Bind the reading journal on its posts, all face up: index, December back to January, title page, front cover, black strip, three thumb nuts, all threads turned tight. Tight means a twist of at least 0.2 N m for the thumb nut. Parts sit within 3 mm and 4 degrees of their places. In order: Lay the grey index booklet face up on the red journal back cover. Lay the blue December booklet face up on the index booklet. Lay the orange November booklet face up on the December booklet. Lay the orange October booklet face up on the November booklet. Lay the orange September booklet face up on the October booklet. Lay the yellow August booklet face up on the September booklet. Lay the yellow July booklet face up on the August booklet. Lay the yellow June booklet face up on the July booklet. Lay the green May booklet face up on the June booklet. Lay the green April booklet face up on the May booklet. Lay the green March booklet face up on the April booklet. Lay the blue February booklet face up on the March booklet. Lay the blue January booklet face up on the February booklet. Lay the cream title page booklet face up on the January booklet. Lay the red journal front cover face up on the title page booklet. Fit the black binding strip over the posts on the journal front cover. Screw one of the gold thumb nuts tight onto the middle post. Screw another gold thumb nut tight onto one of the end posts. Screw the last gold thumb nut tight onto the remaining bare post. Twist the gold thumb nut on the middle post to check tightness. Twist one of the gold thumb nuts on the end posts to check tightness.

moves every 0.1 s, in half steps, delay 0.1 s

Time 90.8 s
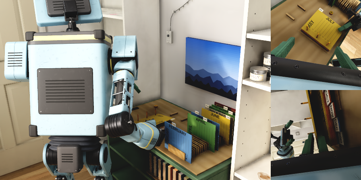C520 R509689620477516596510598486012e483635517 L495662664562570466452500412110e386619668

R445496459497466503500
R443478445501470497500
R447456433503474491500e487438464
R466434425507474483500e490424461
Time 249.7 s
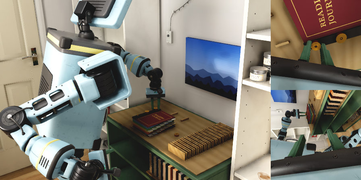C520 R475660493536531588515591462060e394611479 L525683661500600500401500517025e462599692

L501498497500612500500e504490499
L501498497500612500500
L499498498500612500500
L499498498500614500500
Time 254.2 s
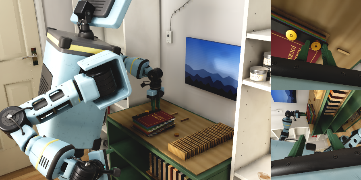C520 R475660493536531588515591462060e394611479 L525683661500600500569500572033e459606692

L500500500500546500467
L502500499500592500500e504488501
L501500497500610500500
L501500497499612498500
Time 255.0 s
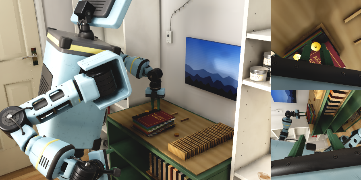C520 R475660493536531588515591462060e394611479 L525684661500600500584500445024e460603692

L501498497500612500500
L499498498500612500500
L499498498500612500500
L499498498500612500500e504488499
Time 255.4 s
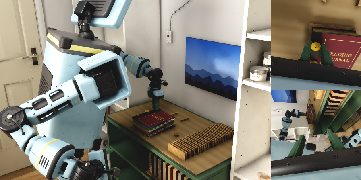C520 R475660493536531588515591462060e394611479 L525684661500600500526500403024e461602692

L499498498500612500500
L499498498500610500500
L499498498500612500500
L499498498500614500500
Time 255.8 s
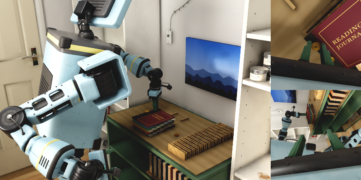C520 R475660493536531588515591462060e394611479 L525684661500600500436500423024e462600692

L500498500500612500500e504490499
L502498499500610500500
L502498499500610500500
L502498499498612501500
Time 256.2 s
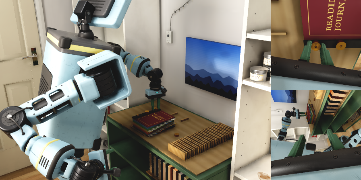C520 R475660493536531588515591462060e394611479 L525684661500600501400500496024e462599692

L502498499500612500500
L502498499500612500500e504490501
L502498499500612500500
L502498499500612500500
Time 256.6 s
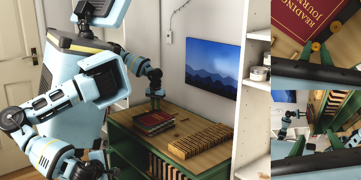C520 R475660493536531588515591462060e394611479 L525684661500600500423500564024e463598692

L502498499499612498500
L502498499499612498500
L502498499500612500500e503490497
L502498499500602500500
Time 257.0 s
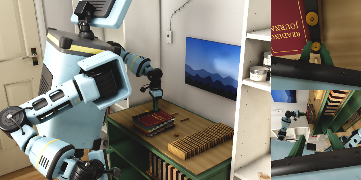C520 R475660493536531588515591462060e394611479 L525684661500600500496500600024e463597692

L502496499500566500500
hold
hold
hold
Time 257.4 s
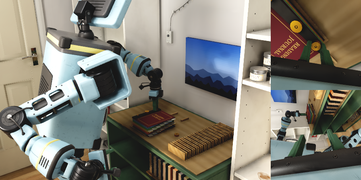C520 R475660493536531588515591462060e394611479 L525684661500600500535500594024e463596692

L501498497499472498510
L501498497499442498509
L498502501500414500500
L499502503499394503500e500502500
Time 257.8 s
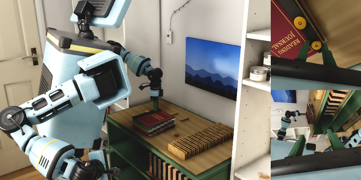C520 R475660493536531588515591462060e394611479 L526683660501600500497500600033e463597692

L499502503499386503500
L500500500500386500500
L498500501500386500500
L498500501500386500500
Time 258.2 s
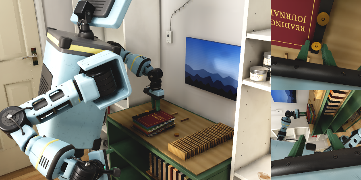C520 R475660493536531588515591462060e394611479 L525683660500600500422500563033e462598692

L500502500500384500500e500502500
L500500500500386500500
L500498500500386500500
L500500500500386500500
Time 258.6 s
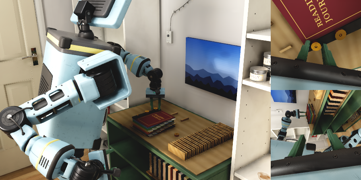C520 R475660493536531588515591462060e394611479 L525684661500600500402500482033e462599692

L500500500500384500500
L500500500500384500500e500502500
L500502500500386500500
L502500499500384500500
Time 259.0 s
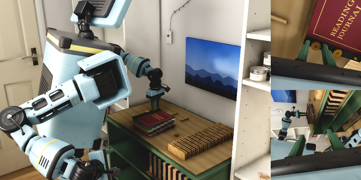C520 R475660493536531588515591462060e394611479 L525684661500600500450500413033e462600692

L500500500498384501500
L500498500500384500500
L498500501501386502500e500502500
L499502498500386500500
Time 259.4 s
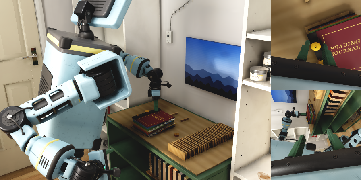C520 R475660493536531588515591462060e394611479 L525683661500600500524500403033e461602692

L500500500500386500500
L500500500500384500500
L500500500500384500500
L500500500500386500500e497504499
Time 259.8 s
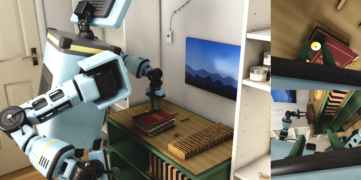C520 R475660493536531588515591462060e394611479 L525684660500600500594500465033e460604693

L500500500501384502500
L500500500500384500500
L497502499500384500500
L500500500500394500500e498506501
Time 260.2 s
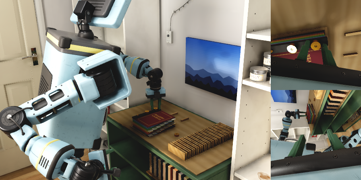C520 R475660493536531588515591462060e394611479 L525684660500600500587500549033e459606692

L500500500500434500500
L500500500500476500500
hold
hold
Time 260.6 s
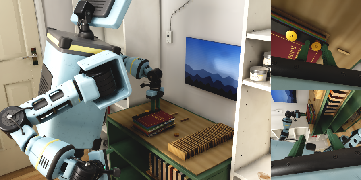C520 R475660493536531588515591462060e394611479 L525684660500600500569500573033e459606692

L501500502500548500467
L500500500500594500500
L499500498500610500500
L499498498500612500500
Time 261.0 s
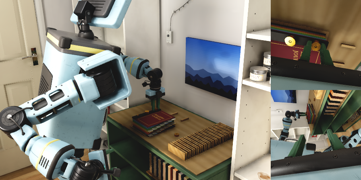C520 R475660493536531588515591462060e394611479 L525684661500600500597500526023e460605692

L499498498500612500500e506486500
L499498498500612500500
L499498498500612500500
L499498498500612500500
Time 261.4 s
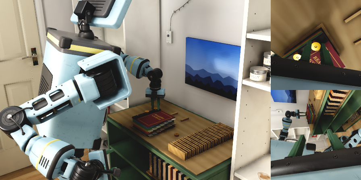C520 R475660493536531588515591462060e394611479 L525684661500600500589500454023e460603692

L499498498500612500500
L499498498500614500500e506488500
L499498498500614500500
L499498498500612500500
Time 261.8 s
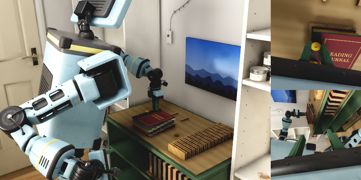C520 R475660493536531588515591462060e394611479 L525684661500600500515500401023e461601692

L499498498500612500500
L499498498500612500500
L499498498500612500500e504488499
L499498498500612500500
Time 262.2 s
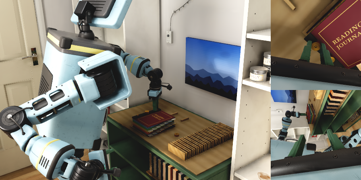C520 R475660493536531588515591462060e394611479 L525684661500600500436500423023e462600692

L502498499500612500500
L502498499500612500500
L502498499500612500500
L502498499500610500500e502490499
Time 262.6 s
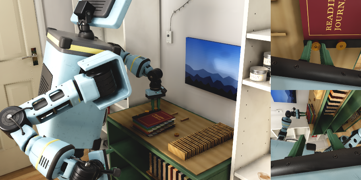C520 R475660493536531588515591462060e394611479 L525684661500600500401500487023e462599692

L502498499500612500500
L502498499500612500500
L502498499500612500500
L502498499500612500500
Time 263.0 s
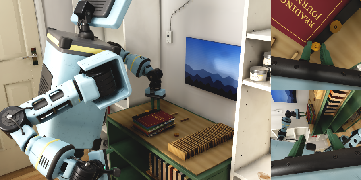C520 R475660493536531588515591462060e394611479 L525684661500600500431500572023e463598692

L502498499500614500500e504490499
L502498499500612500500
L502498499500612500500
L501496497500604500500
